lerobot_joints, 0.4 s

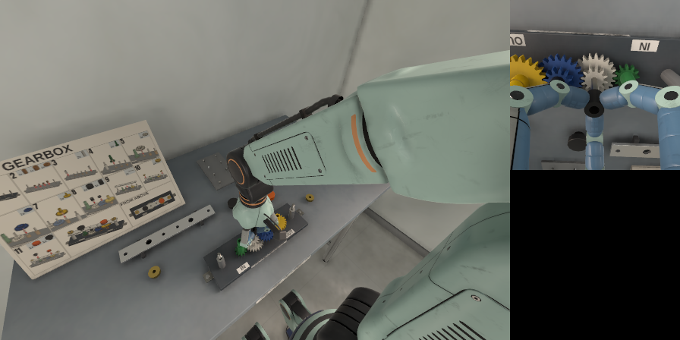R joints -1 -14 136 0 48 -60, 260 6 81, 0 0 -100, 48 88 0, 13, tips 0 -15 132, 12 7 132, -12 7 132. Torso joints 165. Base. Camera 46 161 569, 58 -43 -69, -60 -80 0
{"j1.pos": -1.2, "j2.pos": -14.5, "j3.pos": 135.6, "j4.pos": -0.1, "j5.pos": 47.7, "j6.pos": -60.4, "grip.pos": 9, "thumb_x.pos": 0.0, "thumb_y.pos": -14.8, "thumb_z.pos": 131.9, "index_x.pos": 11.9, "index_y.pos": 7.0, "index_z.pos": 131.9, "middle_x.pos": -12.4, "middle_y.pos": 6.8, "middle_z.pos": 131.9, "t1.pos": 164.6, "forward.pos": 0.0, "left.pos": 0.0, "turn_left.pos": 0.0}

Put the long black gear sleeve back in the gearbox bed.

{"j1.pos": -1.2, "j2.pos": -13.7, "j3.pos": 135.9, "j4.pos": -0.2, "j5.pos": 46.6, "j6.pos": -60.8, "grip.pos": 0, "thumb_x.pos": 0.0, "thumb_y.pos": -10.1, "thumb_z.pos": 129.5, "index_x.pos": 5.7, "index_y.pos": 3.2, "index_z.pos": 127.8, "middle_x.pos": -6.3, "middle_y.pos": 3.2, "middle_z.pos": 127.9, "t1.pos": 164.6, "forward.pos": 0.0, "left.pos": 0.0, "turn_left.pos": 0.0}
